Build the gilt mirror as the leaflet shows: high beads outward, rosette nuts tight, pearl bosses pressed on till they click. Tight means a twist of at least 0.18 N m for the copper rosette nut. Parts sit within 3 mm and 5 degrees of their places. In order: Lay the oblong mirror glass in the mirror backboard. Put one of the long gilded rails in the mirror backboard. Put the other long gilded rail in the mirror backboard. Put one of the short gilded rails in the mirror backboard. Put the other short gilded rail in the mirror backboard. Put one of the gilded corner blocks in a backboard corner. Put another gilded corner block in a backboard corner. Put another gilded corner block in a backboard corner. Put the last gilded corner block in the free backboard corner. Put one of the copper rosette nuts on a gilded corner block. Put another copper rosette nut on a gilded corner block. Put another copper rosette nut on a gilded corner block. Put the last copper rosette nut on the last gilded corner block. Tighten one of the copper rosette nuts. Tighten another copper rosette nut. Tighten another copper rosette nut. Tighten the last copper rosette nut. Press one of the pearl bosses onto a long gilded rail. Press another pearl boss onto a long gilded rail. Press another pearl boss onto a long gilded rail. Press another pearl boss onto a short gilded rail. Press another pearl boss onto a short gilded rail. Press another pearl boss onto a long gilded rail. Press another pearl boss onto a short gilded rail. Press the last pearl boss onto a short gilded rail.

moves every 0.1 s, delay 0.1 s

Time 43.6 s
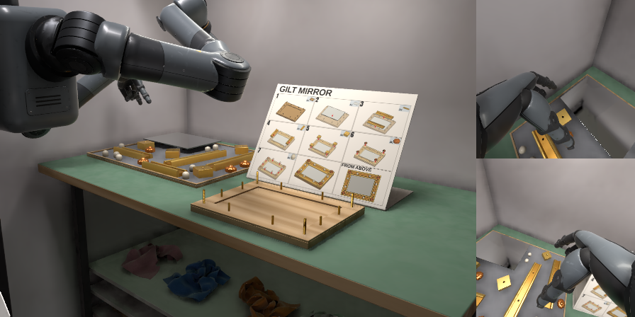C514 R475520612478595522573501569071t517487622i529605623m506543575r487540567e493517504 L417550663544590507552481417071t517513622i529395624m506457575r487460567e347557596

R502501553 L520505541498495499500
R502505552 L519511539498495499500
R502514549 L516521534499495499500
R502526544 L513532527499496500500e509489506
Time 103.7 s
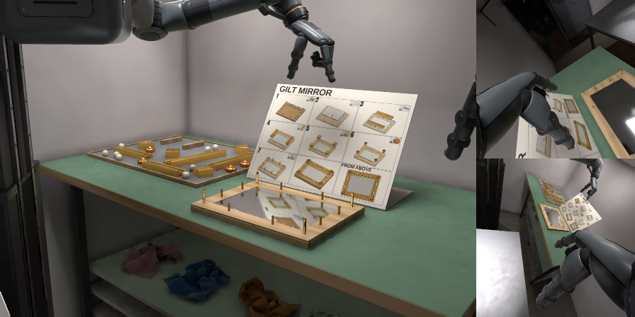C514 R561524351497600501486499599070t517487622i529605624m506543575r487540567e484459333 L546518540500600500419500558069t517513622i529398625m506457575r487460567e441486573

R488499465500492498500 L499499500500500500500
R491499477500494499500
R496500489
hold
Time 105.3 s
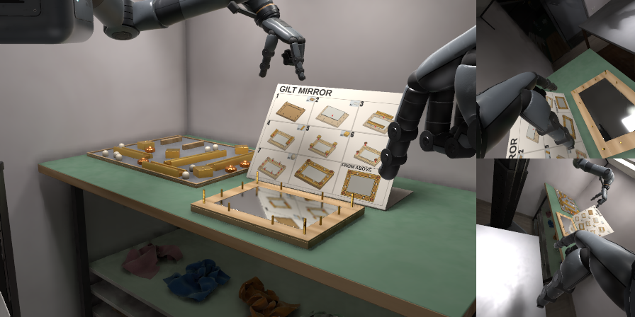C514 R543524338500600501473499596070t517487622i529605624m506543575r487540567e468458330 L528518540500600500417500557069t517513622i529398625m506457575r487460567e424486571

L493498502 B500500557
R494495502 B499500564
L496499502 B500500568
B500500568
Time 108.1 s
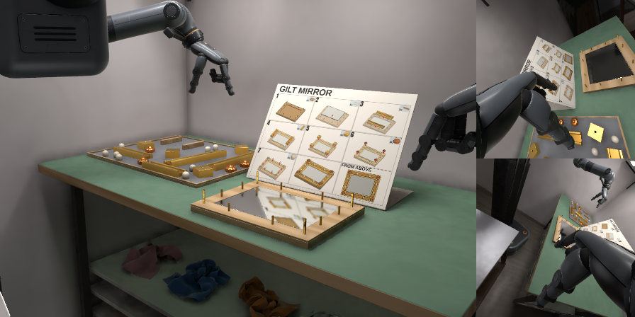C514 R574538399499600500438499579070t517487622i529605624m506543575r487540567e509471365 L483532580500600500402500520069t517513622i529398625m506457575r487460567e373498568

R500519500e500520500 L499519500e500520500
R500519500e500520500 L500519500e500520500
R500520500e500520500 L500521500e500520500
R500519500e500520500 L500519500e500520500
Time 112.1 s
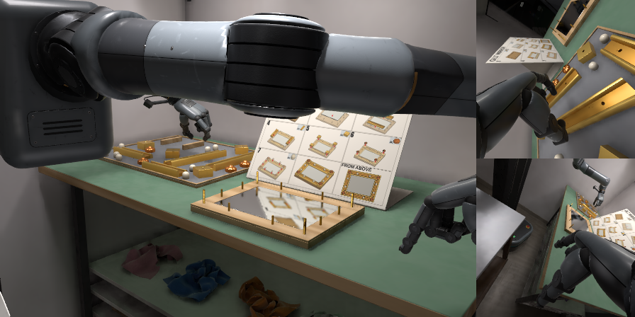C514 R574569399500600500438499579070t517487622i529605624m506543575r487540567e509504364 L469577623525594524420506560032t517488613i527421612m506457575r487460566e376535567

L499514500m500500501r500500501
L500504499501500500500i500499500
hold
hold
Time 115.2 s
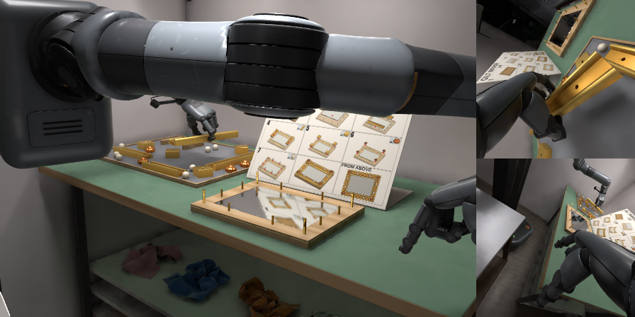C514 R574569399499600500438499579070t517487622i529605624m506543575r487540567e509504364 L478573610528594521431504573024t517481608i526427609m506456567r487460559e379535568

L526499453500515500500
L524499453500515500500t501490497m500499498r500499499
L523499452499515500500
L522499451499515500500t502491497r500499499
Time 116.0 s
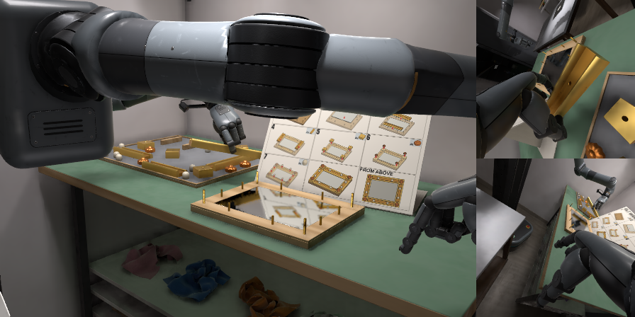C514 R574569399499600500438499579070t517487622i529605624m506543575r487540567e509504364 L498573567534594506471504596024t518482608i526427609m506455563r486457556e394541566

L515499448500516500500
L513499449500515500500
L511499449499515500500t501491498i499508498
L510499448499516500500
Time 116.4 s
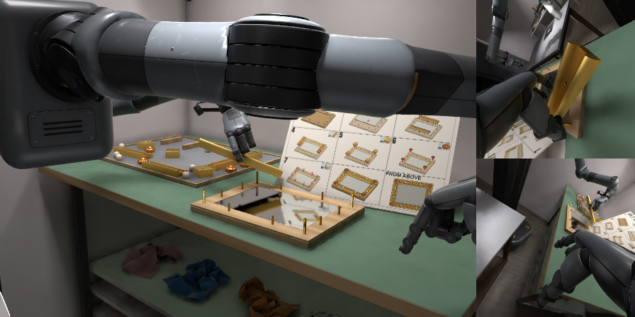C514 R574569399499600500438499579070t517487622i529605624m506543575r487540567e509504364 L505573543534594498495504600024t517482608i526427609m506455563r486457556e404542564

L508499447500516500500
L507500447500516500500
L505500447500516500500
L504499447500516500500
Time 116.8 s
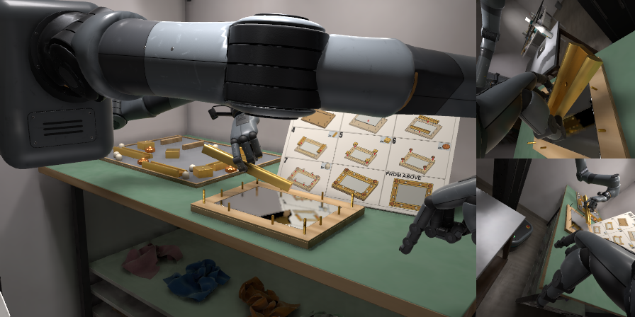C514 R574569399499600500438499579070t517487622i529605624m506543575r487540567e509504364 L509573520532594489520504598024t516482608i526427609m506455563r486457556e416544559

L502500447499516500500
L501505449499515500500
L499514454500514500500
L499521467500510500500
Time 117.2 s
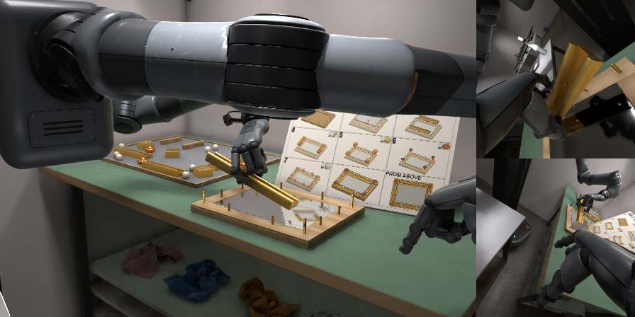C514 R574569399499600500438499579070t517487622i529605624m506543575r487540567e509504364 L510575496528594482543505590024t516482608i526427609m506455563r486457556e428545552

L499524485
L499519497499501499500
L499509501
L500502500500500500500
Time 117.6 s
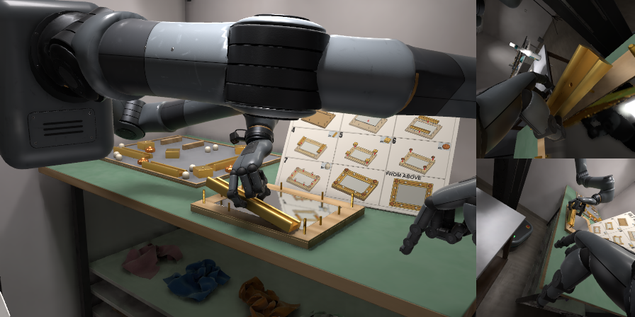C514 R574569399499600500438499579070t517487622i529605624m506543575r487540567e509504364 L510584487526594479551505586024t517482608i526427609m506455563r486457556e431548547

Lt502492498i499507498
hold
hold
hold
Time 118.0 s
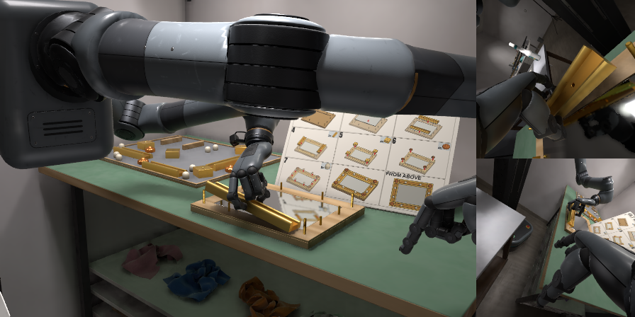C514 R574569399499600500438499579070t517487622i529605624m506543575r487540567e509504364 L509585487526594479551505586024t517482608i526427609m506455563r486457556e431548547

L499499501499500498500
L499498501497501496500
L499498501497501496500
L499499501497501496500
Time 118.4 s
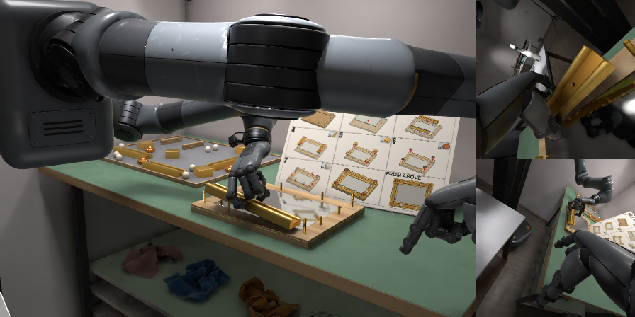C514 R574569399499600500438499579070t517487622i529605624m506543575r487540567e509504364 L509584487530592476552505585024t517482608i526427609m506455563r486457556e430549547

L498499500497501496500
L498498500496501495500
L499498500496500495500
L499499500497500496500
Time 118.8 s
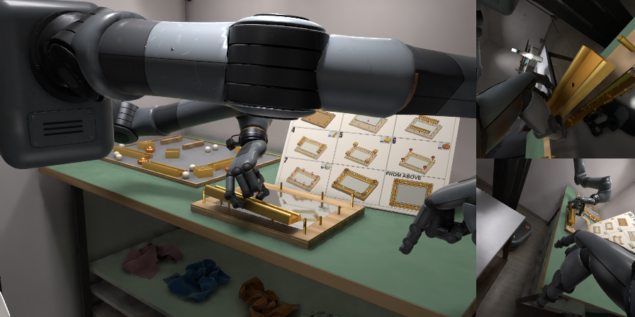C514 R574569399499600500438499579070t517487622i529605624m506543575r487540567e509504364 L509584487536589471554506584024t517482608i526427609m506455563r486457556e426550548

L499501501
L499503501
L500503500
L500503500
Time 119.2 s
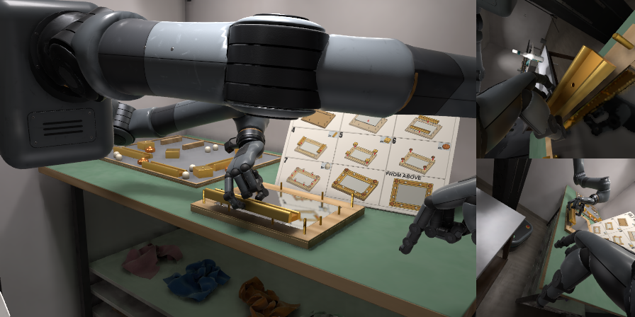C514 R574569399499600500438499579070t517487622i529605624m506543575r487540567e509504364 L509584487538587469554506584024t517482608i526427609m506455563r486457556e424552548

L500503500
L500502500
L499502500
L499503499
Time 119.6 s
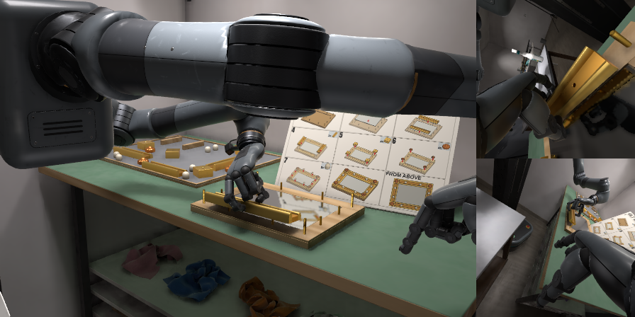C514 R574569399499600500438499579070t517487622i529605624m506543575r487540567e509504364 L509585487538587469554506584024t517482608i526427609m506455563r486457556e424552548

L500504499
L500504499
L500505499
L499505500
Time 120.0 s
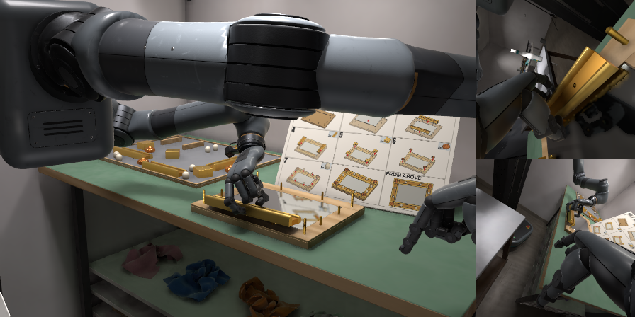C514 R574569399499600500438499579070t517487622i529605624m506543575r487540567e509504364 L509587487538587469554506584024t517482608i526427609m506455563r486457556e424552547

L499504500
L499504499
L500504499
L500503499
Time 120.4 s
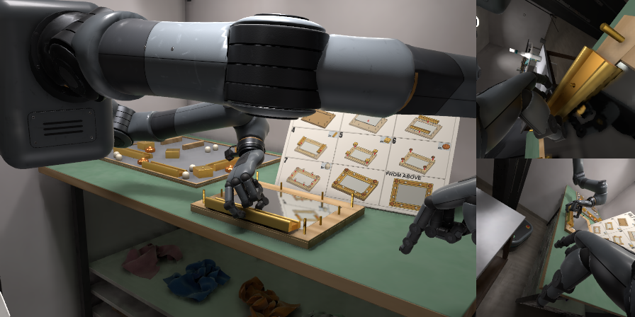C514 R574569399499600500438499579070t517487622i529605624m506543575r487540567e509504364 L509589487538587470554506584024t517482608i526427609m506455563r486457556e424553547

L500499500
hold
hold
hold
hold
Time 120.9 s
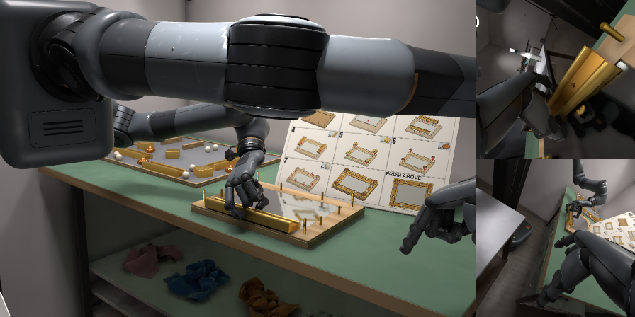C514 R574569399499600500438499579070t517487622i529605624m506543575r487540567e509504364 L509589487538587469554506584024t517482608i526427609m506455563r486457556e424553547

hold
L499500499
L499502499499501500500
L498503498
L500500500500500500500
L499499499
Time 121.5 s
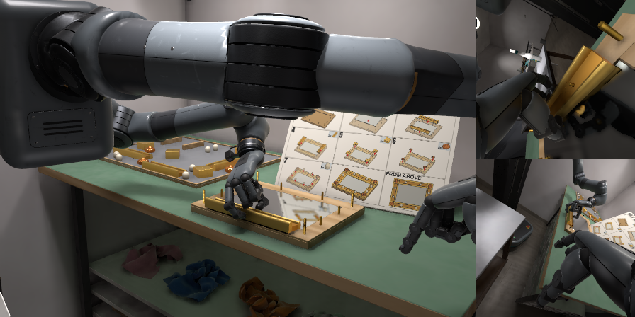C514 R574569399499600500438499579070t517487622i529605624m506543575r487540567e509504364 L509589487538587469554506584024t517482608i526427609m506455563r486457556e424553547

hold
hold
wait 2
L499499499t501492498i499505499
Lt501496499i500502500
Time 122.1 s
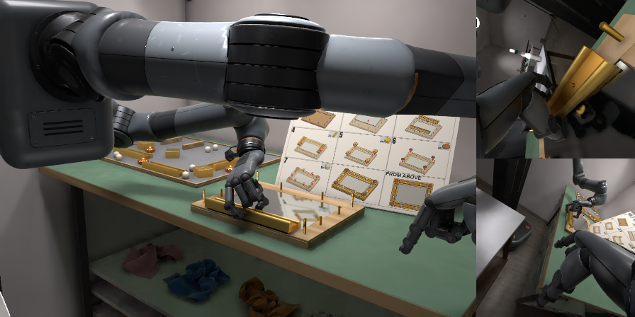C514 R574569399499600500438499579070t517487622i529605624m506543575r487540567e509504364 L509589487538587469554506584024t517482608i526427609m506455563r486457556e424553547

L499498498t500501500i500500499
L499496499i500499500
L499486499t500502500i500498500
L499476502500499500500t500502500i500497500
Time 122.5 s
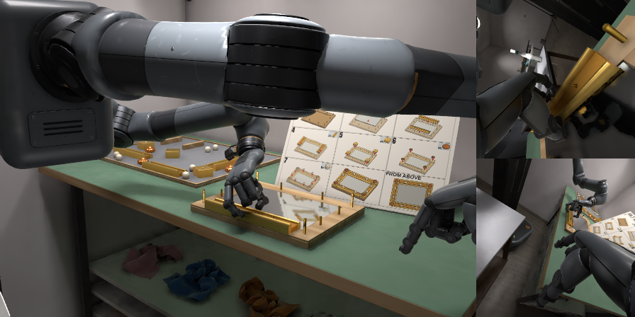C514 R574569399499600500438499579070t517487622i529605624m506543575r487540567e509504364 L509588487538587469554506584026t517483608i526426609m506455563r486457556e424553547

L497473509502494502500t500505503i501494503m500501504r500501504
L495475517504488504500t500504502m500500506r500503506
L493482525505482506500i500497502m500500506r500502507
L491490529506478508500m500500506r500501505
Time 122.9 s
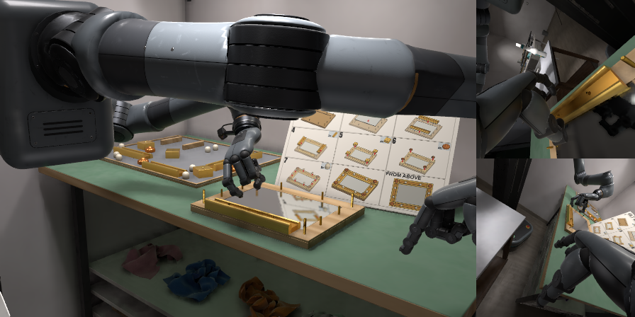C514 R574569399499600500438499579070t517487622i529605624m506543575r487540567e509504364 L507576492538590477543505590033t517488611i527420612m506456568r487459561e422550551

L491493531506476509500m500500505r500500504
L492494532506476509500m500500504
L493494532505476510500
L493493531504476511500r500500501
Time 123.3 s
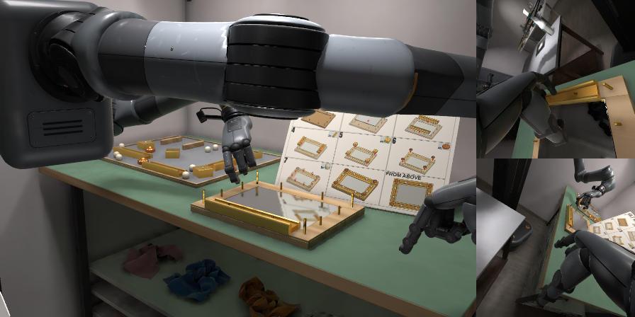C514 R574569399499600500438499579070t517487622i529605624m506543575r487540567e509504364 L503573507530595499507499600034t517488610i527420612m506456574r487460566e414548557

L494494530503476511500
L495494530503476511500
L496494530502475511500
L497494530501475511500
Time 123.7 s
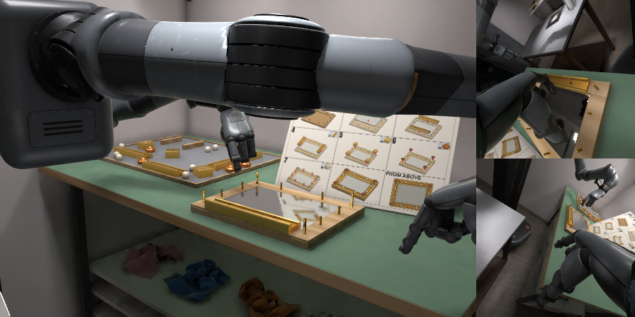C514 R574569399499600500438499579070t517487622i529605624m506543575r487540567e509504364 L500571521512599511470493595034t517488610i527420612m506456574r487460567e408545562

L497495529499476511500
L499494528498476511500
L500495527498476511500
L501495527497476511500
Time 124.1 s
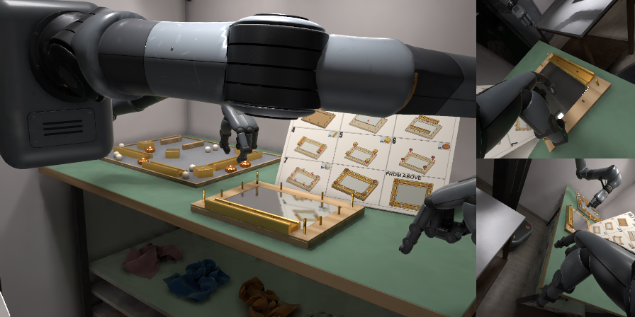C514 R574569399499600500438499579070t517487622i529605624m506543575r487540567e509504364 L499568533491599510438487577034t517488610i527420612m506456575r487460567e406542564

L501495526496476510500
L502495525496476509500
L503495525495476509500
L504496524494476509500
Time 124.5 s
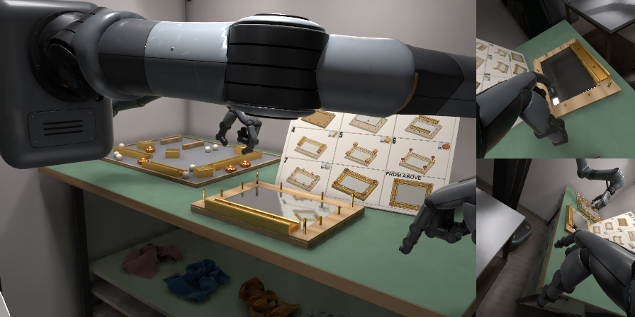C514 R574569399499600500438499579070t517487622i529605624m506543575r487540567e509504364 L499566545475597497416480550034t517488610i527420612m506456575r487460567e406539566

L505496523493476509500
L506497522492476508500
L507496521492476507500
L508496520492476506500
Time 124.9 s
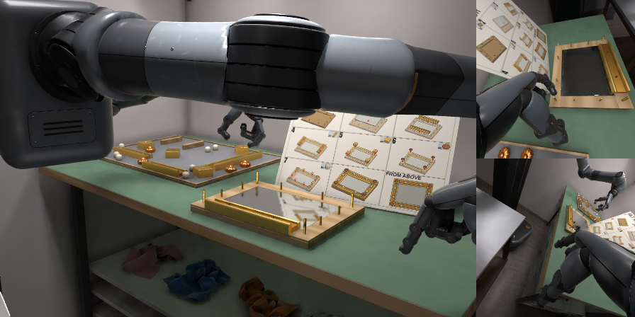C514 R574569399499600500438499579070t517487622i529605624m506543575r487540567e509504364 L501564554468591474406473519034t517488610i527420612m506456575r487460567e408538566

L508497519491476505500
L509498518491476504500
L510499516490476504500
L510498515490476503500
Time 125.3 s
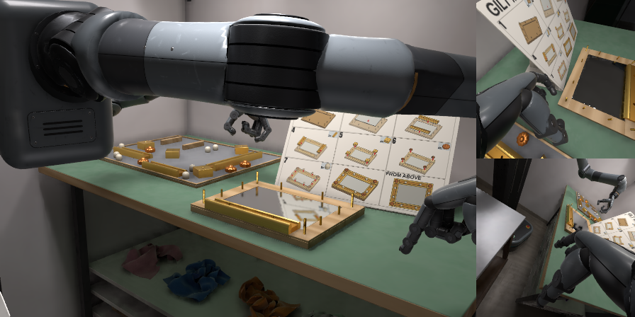C514 R574569399499600500438499579070t517487622i529605624m506543575r487540567e509504364 L505562562476584451407466488034t517488610i527420612m506456575r487460567e408537566

L511498514490475502500
L512498514490475501500
L512499513490476500500
L512500512490476499500
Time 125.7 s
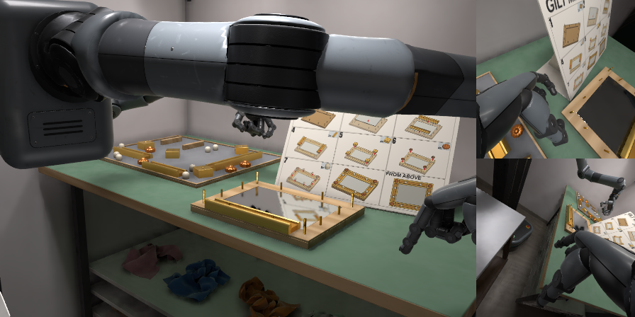C514 R574569399499600500438499579070t517487622i529605624m506543575r487540567e509504364 L511561567496574432418459460034t517488610i527420612m506456575r487460567e408539565

L513500511490475498500
L513499510490475497500
L513501509490475496500
L514501509491475495500
